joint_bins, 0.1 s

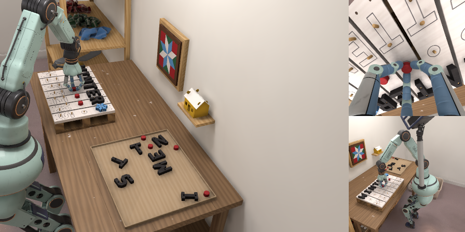R joints -47 24 112 -10 38 28, 286 332 94, -1 0 -100, 89 46 -1, 19, tips 0 -18 146, 15 8 147, -16 9 146. Torso joints 246. Base. Camera -41 -1250 1077, 42 70 -58, 88 -46 9

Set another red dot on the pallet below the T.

128 128 128 128 128 128 39 128 126 128 130 130 129 126 130 128 128 128 128 128
